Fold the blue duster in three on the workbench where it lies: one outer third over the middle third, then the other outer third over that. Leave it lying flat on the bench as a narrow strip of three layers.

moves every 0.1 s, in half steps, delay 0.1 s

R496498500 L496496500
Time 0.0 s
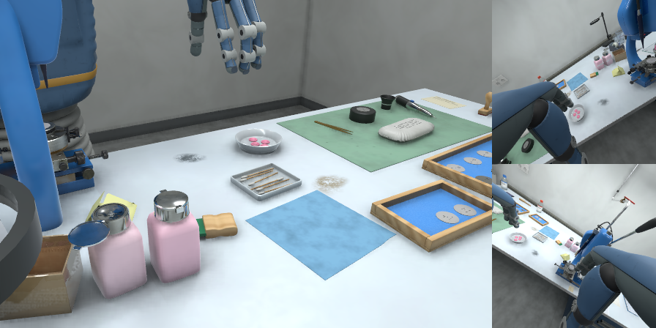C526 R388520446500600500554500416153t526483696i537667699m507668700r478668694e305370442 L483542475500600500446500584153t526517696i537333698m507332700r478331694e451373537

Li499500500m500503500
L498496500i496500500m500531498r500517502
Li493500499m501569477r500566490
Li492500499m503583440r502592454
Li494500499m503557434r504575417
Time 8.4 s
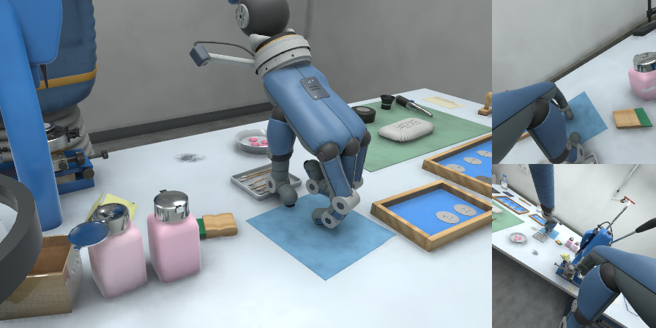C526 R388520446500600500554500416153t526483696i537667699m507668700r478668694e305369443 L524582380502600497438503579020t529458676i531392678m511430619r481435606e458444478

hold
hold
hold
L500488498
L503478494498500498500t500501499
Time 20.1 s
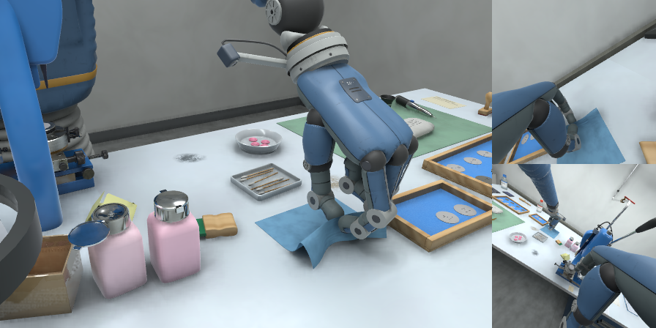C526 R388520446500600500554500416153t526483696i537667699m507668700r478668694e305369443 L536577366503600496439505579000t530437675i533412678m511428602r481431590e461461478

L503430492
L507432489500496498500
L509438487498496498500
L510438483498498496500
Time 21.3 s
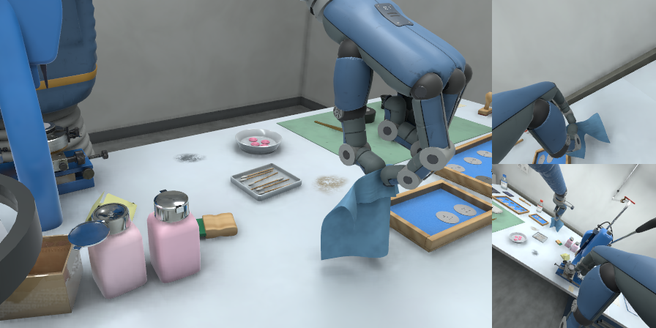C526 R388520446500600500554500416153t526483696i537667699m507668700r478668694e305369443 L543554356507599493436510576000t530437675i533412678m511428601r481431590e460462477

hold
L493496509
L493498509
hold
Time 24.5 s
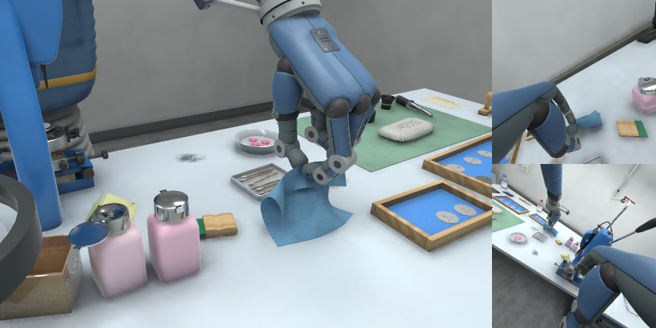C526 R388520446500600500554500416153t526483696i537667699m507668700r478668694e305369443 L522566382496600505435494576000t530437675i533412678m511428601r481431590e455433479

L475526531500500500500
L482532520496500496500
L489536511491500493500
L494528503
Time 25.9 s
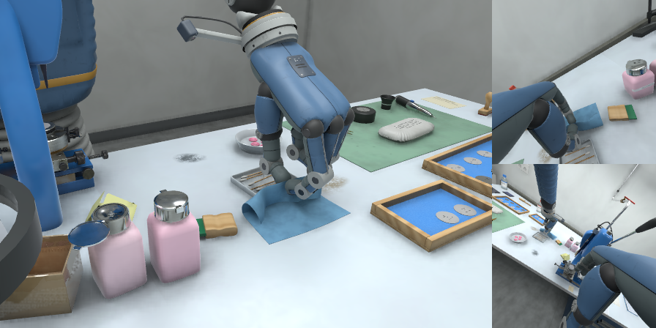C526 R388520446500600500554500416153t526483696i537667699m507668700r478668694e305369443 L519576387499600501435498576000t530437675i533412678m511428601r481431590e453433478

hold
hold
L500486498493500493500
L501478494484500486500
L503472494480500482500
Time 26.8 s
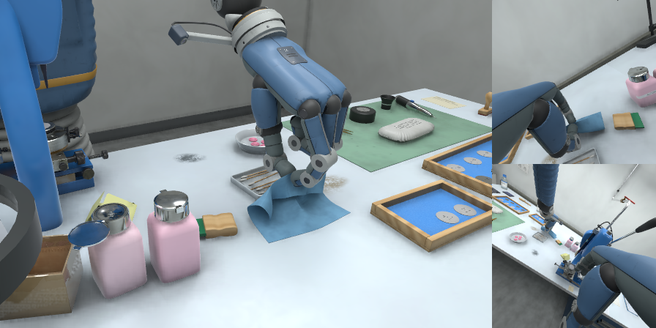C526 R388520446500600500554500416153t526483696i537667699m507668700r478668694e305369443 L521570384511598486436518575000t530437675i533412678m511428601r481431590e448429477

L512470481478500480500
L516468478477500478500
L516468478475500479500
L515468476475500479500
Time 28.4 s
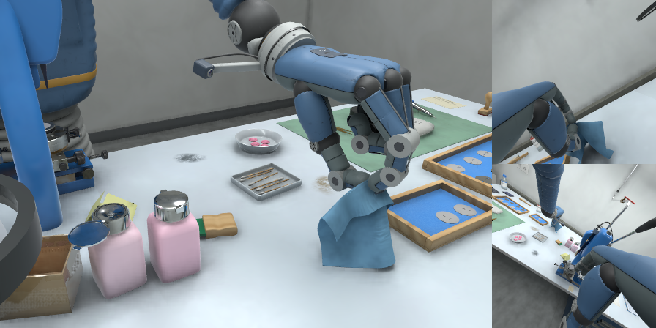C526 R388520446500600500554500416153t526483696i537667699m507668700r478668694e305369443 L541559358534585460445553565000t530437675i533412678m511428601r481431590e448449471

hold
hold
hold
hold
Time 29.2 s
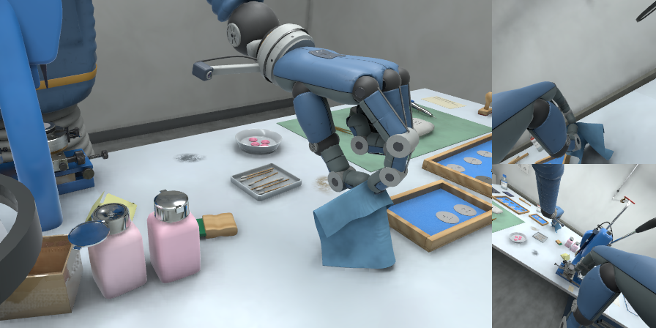C526 R388520446500600500554500416153t526483696i537667699m507668700r478668694e305369443 L541559358535584459445554564000t530437675i533412678m511428601r481431590e448449471

hold
hold
hold
hold
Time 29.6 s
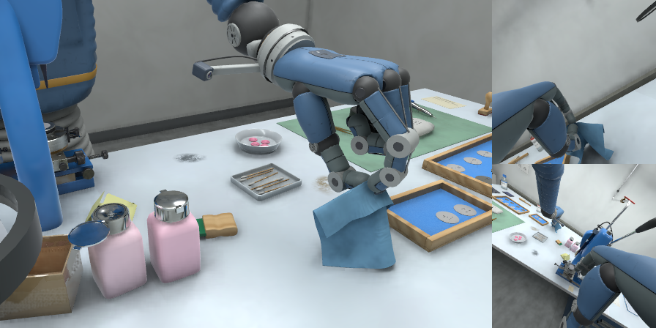C526 R388520446500600500554500416153t526483696i537667699m507668700r478668694e305369443 L541559358535584459445554564000t530437675i533412678m511428601r481431590e448449471

hold
hold
L486504516509500507500
L475514531518500516500
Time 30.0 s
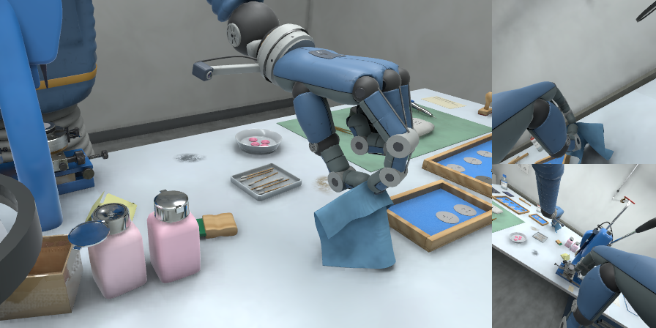C526 R388520446500600500554500416153t526483696i537667699m507668700r478668694e305369443 L541559358535584459445553564000t530437675i533412678m511428601r481431590e448449471

L468520540524500519500
L469520542525500521500
L468524540527500521500
L472524535525500523500
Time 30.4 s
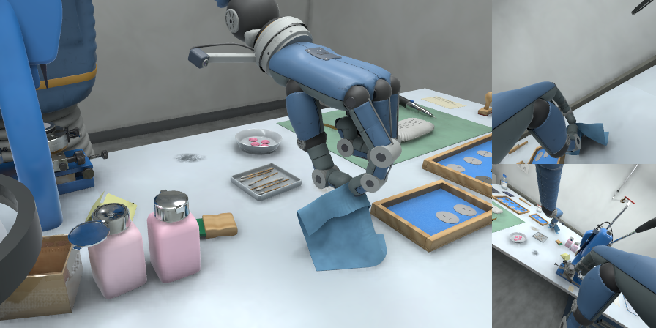C526 R388520446500600500554500416153t526483696i537667699m507668700r478668694e305369443 L536564364526592471440539570000t530437675i533412678m511428601r481431590e448443472

L472528533525500523500
L474528533525500521500
L474526533520500518500
L473526531516500514500
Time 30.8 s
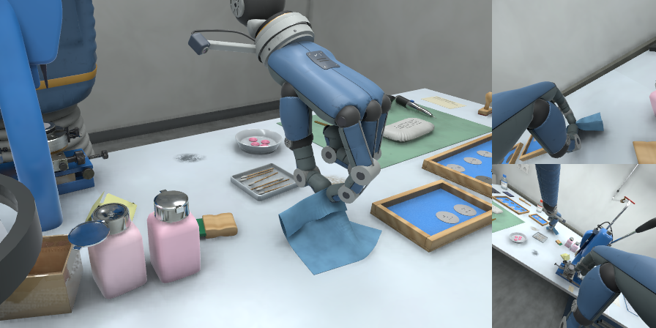C526 R388520446500600500554500416153t526483696i537667699m507668700r478668694e305369443 L531570371512598486436519575000t530437675i533412678m511428601r481431590e452441475

L473526529513500511500
L475526529511500511500
L475526531509500509500
L477524531507500505500
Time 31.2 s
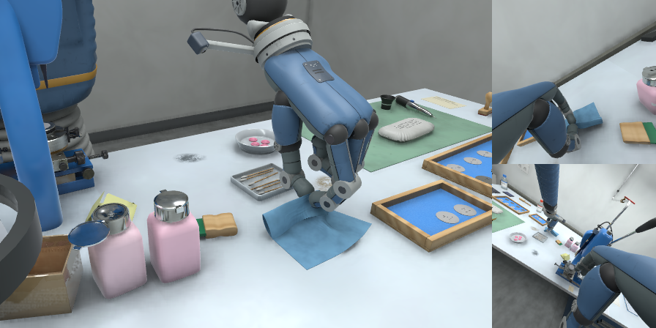C526 R388520446500600500554500416153t526483696i537667699m507668700r478668694e305369443 L526576377504600495435506576000t530437675i533412678m511428601r481431590e453441476

L477520529
L478512523
L486504516
hold
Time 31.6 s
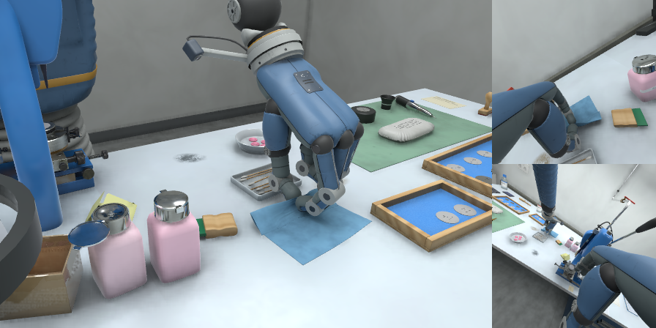C526 R388520446500600500554500416153t526483696i537667699m507668700r478668694e305369443 L522580383502600498435503576000t530437675i533412678m511428601r481431590e453440476

hold
hold
hold
Lt500498498i500502498m500501504r500501503
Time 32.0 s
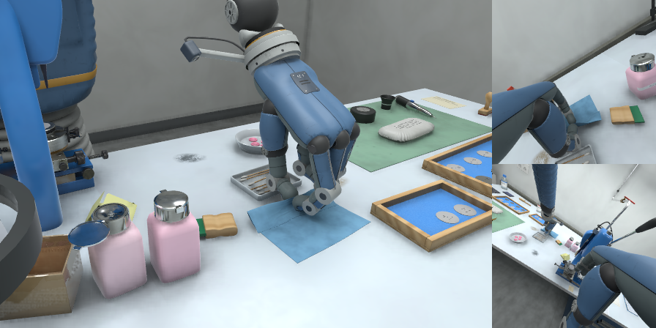C526 R388520446500600500554500416153t526483696i537667699m507668700r478668694e305369443 L521581383502600498435503576000t530437675i533412678m511428601r481431590e453439476

Lt500511500i499489500m500501509r500502508
Lt499521503i498484501m499501516r500504514
Lt499520504i497483502
Li498490501m500500508r500501507
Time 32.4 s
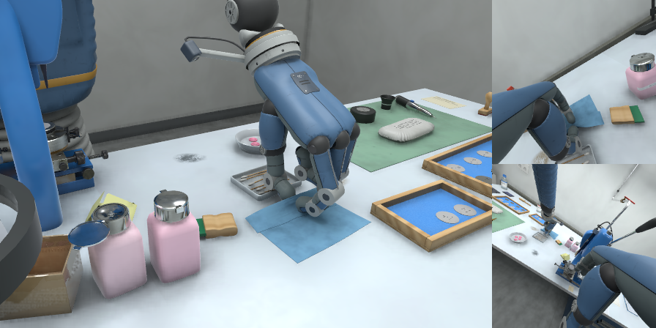C526 R388520446500600500554500416153t526483696i537667699m507668700r478668694e305369443 L521581383502600498435502576005t530447676i532402678m511430612r482434599e453439476

Lm500500503
Lt500501500
Lt500500498
hold
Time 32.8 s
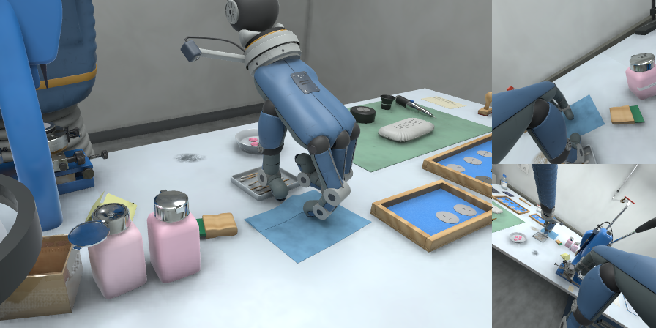C526 R388520446500600500554500416153t526483696i537667699m507668700r478668694e305369443 L521581383502600498435502576022t529459678i531392679m511430620r482435606e453439476

L496494500
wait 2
L498494502
hold
L498494502
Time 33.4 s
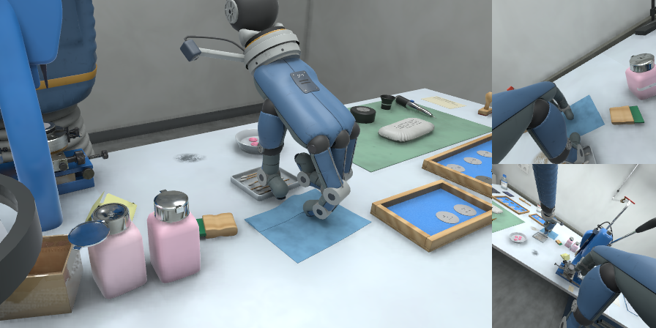C526 R388520446500600500554500416153t526483696i537667699m507668700r478668694e305369443 L521580383502600498435503576021t529459676i531392679m511430620r482435606e453439476

L498494500
L496492500
hold
hold
hold
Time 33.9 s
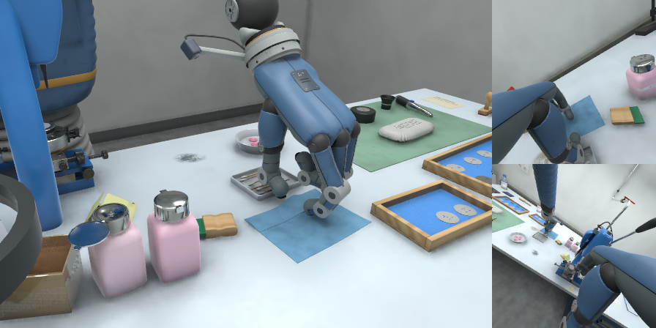C526 R388520446500600500554500416153t526483696i537667699m507668700r478668694e305369443 L521580383502600498435503576021t529459676i531392679m511430620r482435606e453439476

L498496502
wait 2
L498480500500502500500
L502466496
L516454478498504498500
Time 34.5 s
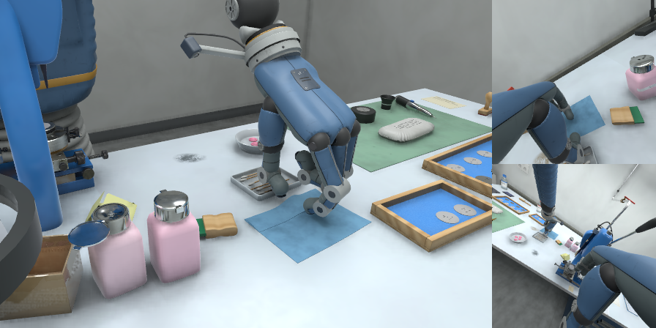C526 R388520446500600500554500416153t526483696i537667699m507668700r478668694e305369443 L521579383502600498435503576021t529459676i531392679m511430620r482435606e453438476

L528458463496506498500
L535472456498506498500
L535488456498504498500
L531500456498504498500
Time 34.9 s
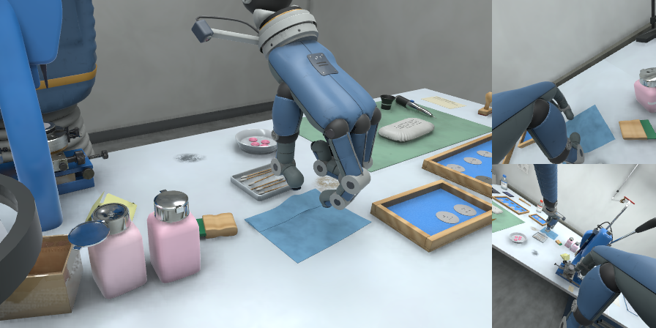C526 R388520446500600500554500416153t526483696i537667699m507668700r478668694e305369443 L527573377502600498438503578021t529459676i531392679m511430620r482435606e457439478

L528502461
L517498474
L507496489
hold
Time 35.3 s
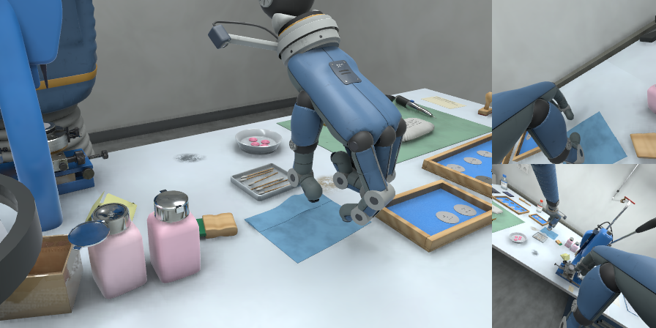C526 R389520446500600500554500416153t526483696i537667699m507668700r478668694e305369443 L532573370502600498439503579021t529459676i531392679m511430620r482435606e460450478

hold
hold
L496512498
L496526496500498500500
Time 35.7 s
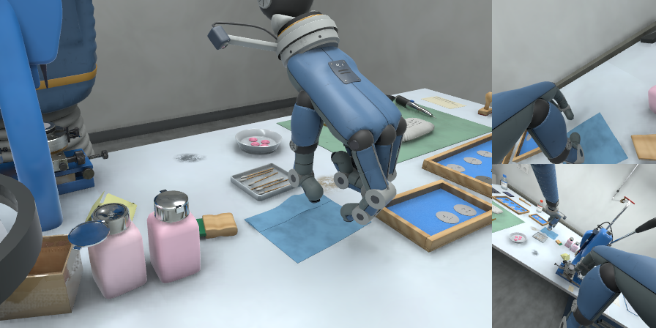C526 R388520446500600500554500416153t526483696i537667699m507668700r478668694e305369443 L532574370503600496439505579021t529459676i531392679m511430620r482435606e460451478

L496536496
L498530498
L496520502
L496514502
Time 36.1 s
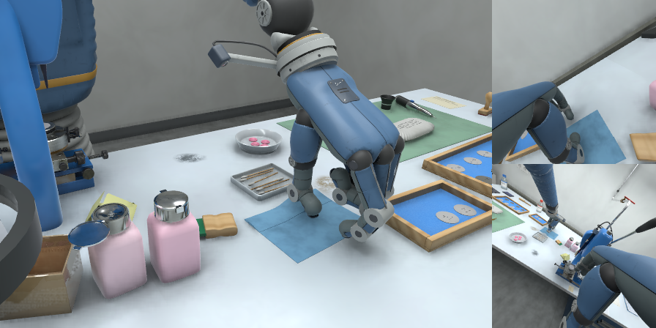C526 R388520446500600500554500416153t526483696i537667699m507668700r478668694e305369443 L532580369502600497438504579021t529459676i531392679m511430620r482435606e460457477

L496510502
L496508502
L496506502
L496504502
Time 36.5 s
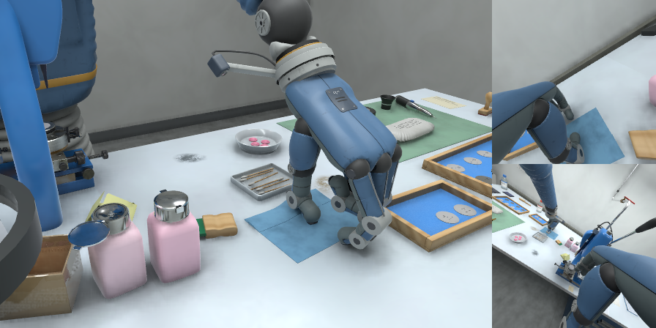C526 R388520446500600500554500416153t526483696i537667699m507668700r478668694e305369443 L532582369503600497438504579021t529459676i531392679m511430620r482435606e460459477

L496502502
hold
Lt501500500
hold
hold
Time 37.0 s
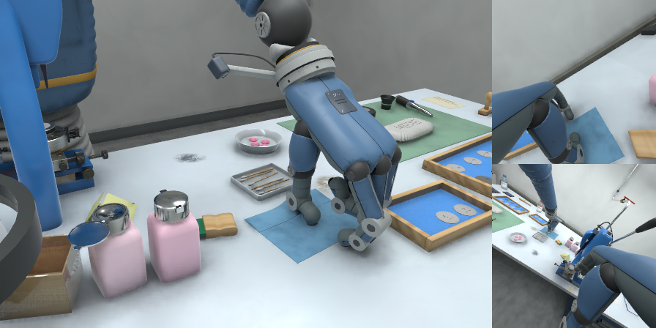C526 R388520446500600500554500416153t526483696i537667699m507668700r478668694e305369443 L532583369503600497438504579021t529458676i531392679m511430620r482435606e460460477

Lt500491500i501509500
Lt500487500i501512500
Li501507500
Li501505500
Lt501503499i501504498m500500498r500500499
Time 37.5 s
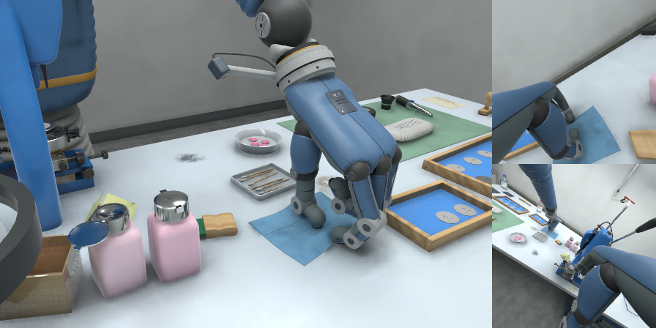C526 R388520446500600500554500416153t526483696i537667699m507668700r478668694e305369443 L532583369503600497438505579005t529447676i532402679m511430620r482435606e460460477

Lt501498497i502510496m500501495r500500495
Lt501492496i502514494m500501495
Lt501491497m500500495r500500495
Lt500494499i500506499m500500495r500500495
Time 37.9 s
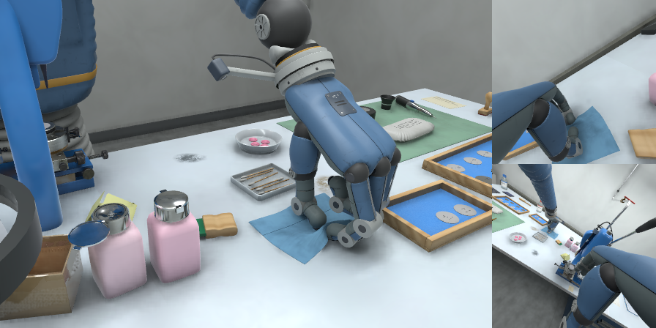C526 R388520446500600500554500416153t526483696i537667699m507668700r478668694e305369443 L532584369503600497438504579000t530443673i534412675m511431615r482435602e460460477

Lt500499501i500502502m500500495
Li500500502m500500495r500499496
Lt500499501i500500502m500500495r500499496
Lm500500495r500499496
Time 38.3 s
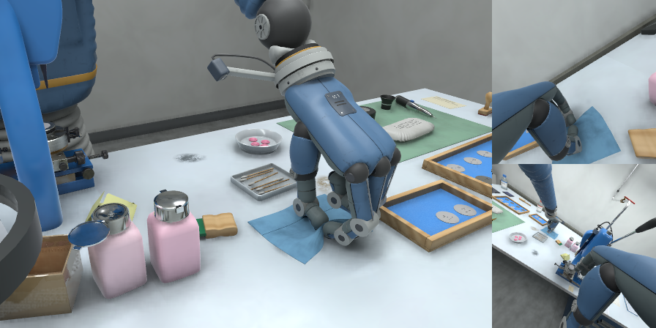C526 R388520446500600500554500416153t526483696i537667699m507668700r478668694e305369443 L532584369503600497438504579000t530441674i534415676m511431609r482435597e460460477

Lt499500501m500499497r500498497
Lm500499501r500499500
Li499500501m500499504r500500503
L496496502t500498500i500502500m500500506r500501505
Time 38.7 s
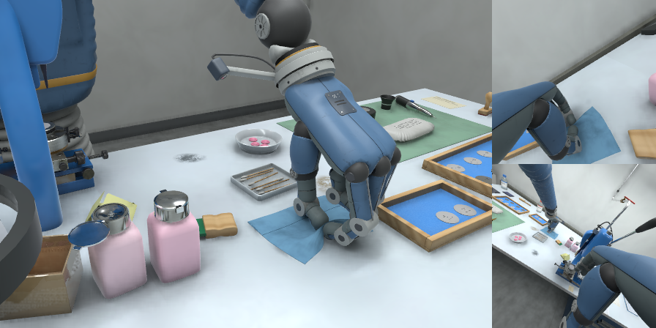C526 R388520446500600500554500416153t526483696i537667699m507668700r478668694e305369443 L532583369503600497438504579000t530441675i534415677m511430605r481433593e460460477

L496494502t501494498i501506498m500500503r500501503
Lt501490497i502509496m500500498r500500499
Lt501490496i502509496m500500495r500499496
L495486505496500496500m500500495r500499496
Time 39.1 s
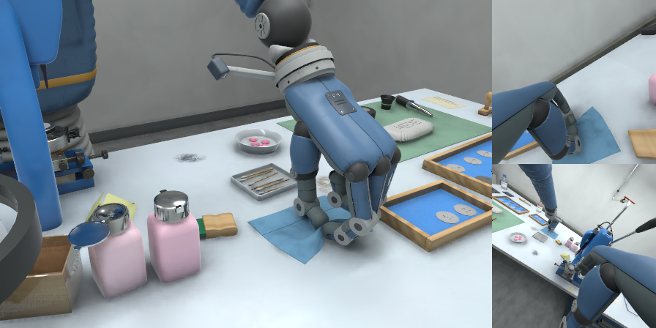C526 R388520446500600500554500416153t526483696i537667699m507668700r478668694e305369443 L532583369503600497438504579000t530440675i534416677m511430608r482434596e460460477

L489468513487500491500i501510495m500499496r500499496
L484454522478500486500r500498497
L479448529472500481500m500499498
L474456533467500480500
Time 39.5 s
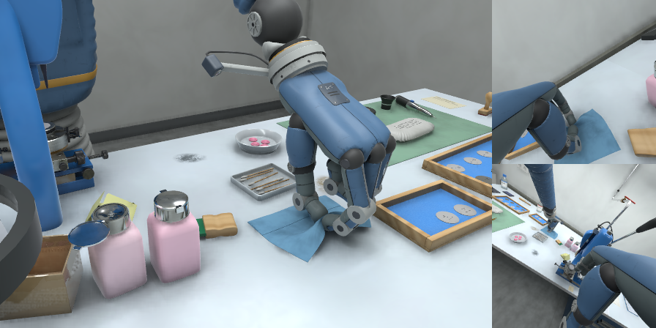C526 R388520446500600500554500416153t526483696i537667699m507668700r478668694e305369443 L531579370508599489439513578000t530440675i534416678m511429603r481432591e459450477

L472468535467500478500
L470484540472500481500e489490495
L467502546478500486500e493504495
L471520544496500496500e500508498
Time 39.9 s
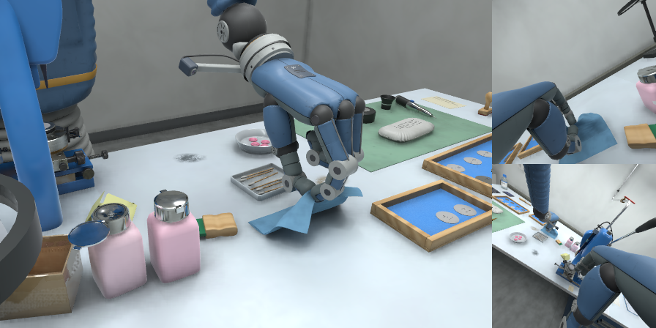C526 R388520446500600500554500416153t526483696i537667699m507668700r478668694e305369443 L527572376522592468443539572000t530440675i534416677m511428602r481431590e455439478

L479534529515500510500e504512500
L489532511524502517500e508514501
Le506512501
hold
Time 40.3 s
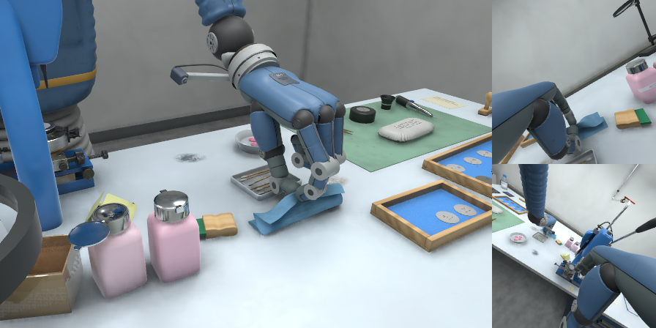C526 R388520446500600500554500416153t526483696i537667699m507668700r478668694e305369443 L524578382520593470442536573000t530440675i534416677m511428602r481431590e455439477

L496494502
hold
hold
hold
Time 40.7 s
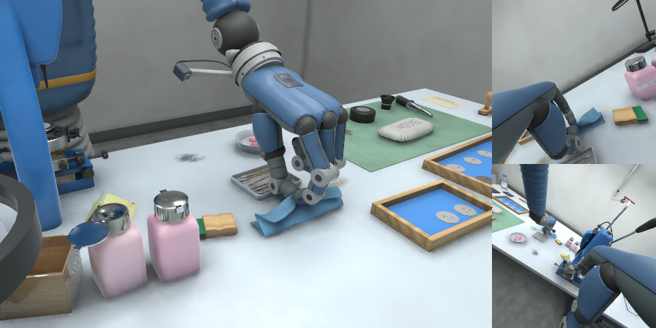C526 R388520446500600500554500416153t526483696i537667699m507668700r478668694e305369443 L523578382518595473441532575000t530440675i534416677m511428602r481431590e455438478

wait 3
L500494498502500500500
L503494492504500502500
L507498487511500507500
L507504487518498512500
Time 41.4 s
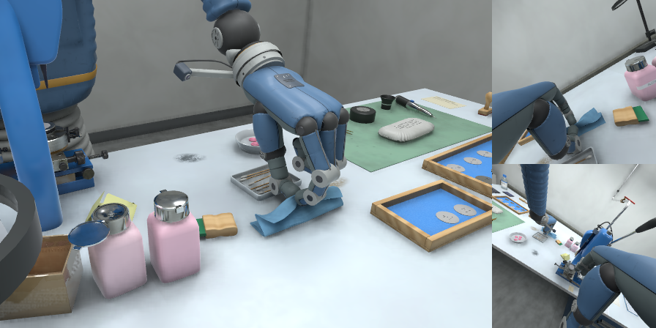C526 R388520446500600500554500416153t526483696i537667699m507668700r478668694e305369443 L524579381517595474441531575000t530440675i534416677m511428602r481431590e455438478

L503502494515498510500
L500498498
hold
hold
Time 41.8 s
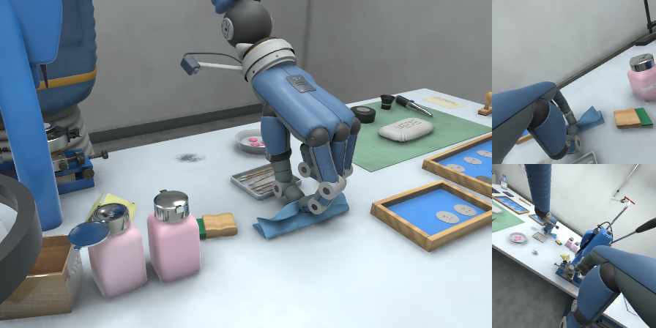C526 R388520446500600500554500416153t526483696i537667699m507668700r478668694e305369443 L525580380511598484439520577000t530440675i534416677m511428602r481431590e456440478

hold
hold
L496486504493500495500
L496476502485500490500
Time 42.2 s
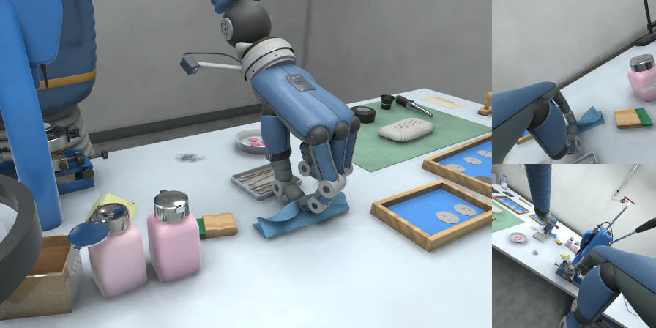C526 R388520446500600500554500416153t526483696i537667699m507668700r478668694e305369443 L525580380512598483439521577000t530440675i534416677m511428602r481431590e456440478

L500470496480500486500
L505476487482500488500
L513488476489502493500
L517498472
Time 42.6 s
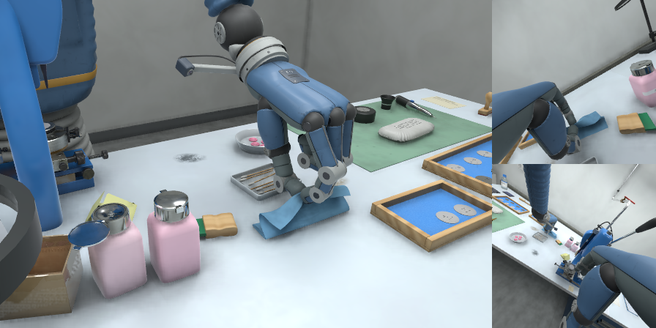C526 R388520446500600500554500416153t526483696i537667699m507668700r478668694e305369443 L525576379519594473441533574000t530440675i534416677m511428602r481431590e454438477

L514500478
hold
hold
hold
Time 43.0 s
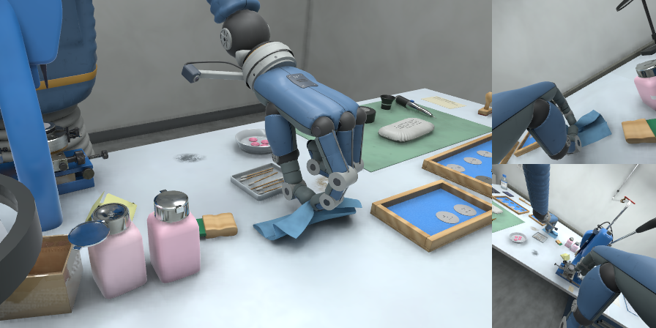C526 R389520446500600500554500416153t526483696i537667699m507668700r478668694e305369443 L528576375519594471442534574000t530440675i534416677m511428602r481431590e456442477

hold
hold
hold
hold
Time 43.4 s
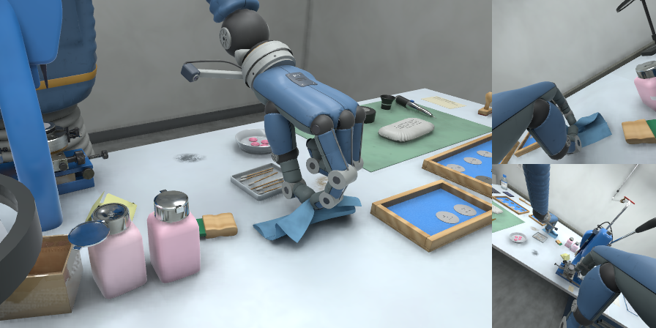C526 R388520446500600500554500416153t526483696i537667699m507668700r478668694e305369443 L528576375519594471442535574000t530440675i534416677m511428602r481431590e456442477

hold
hold
hold
hold
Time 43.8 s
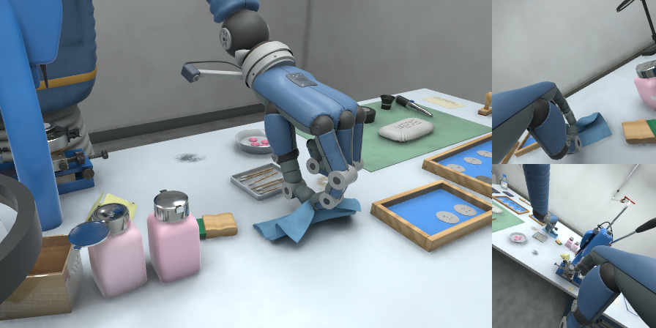C526 R388520446500600500554500416153t526483696i537667699m507668700r478668694e305369443 L528576375519594471442535574000t530440675i534416677m511428602r481431590e456442477

hold
hold
L498488500496498496500
L500482498493498495500
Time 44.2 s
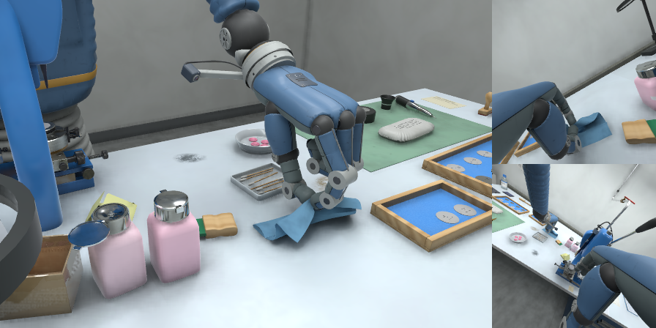C526 R388520446500600500554500416153t526483696i537667699m507668700r478668694e305369443 L528576375519594471442535574000t530440675i534416677m511428602r481431590e456442477

L501480494491500493500
L503484492493500495500
L501498494498500498500
L498512498504500504500
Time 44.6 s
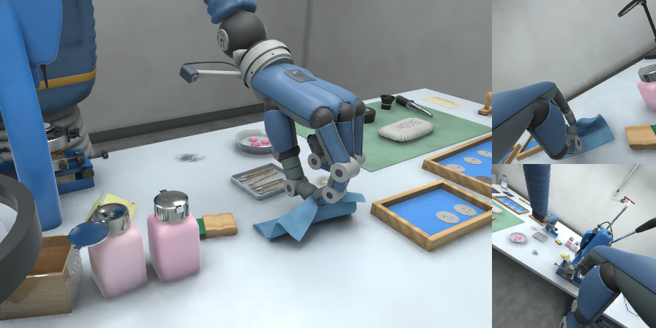C526 R388520446500600500554500416153t526483696i537667699m507668700r478668694e305369443 L529573374522592467443540572000t530440675i534416677m511428602r481431590e455442477

L496522502513500509500
L495522507522500514500
L495518507524500515500
L495512505522500514500
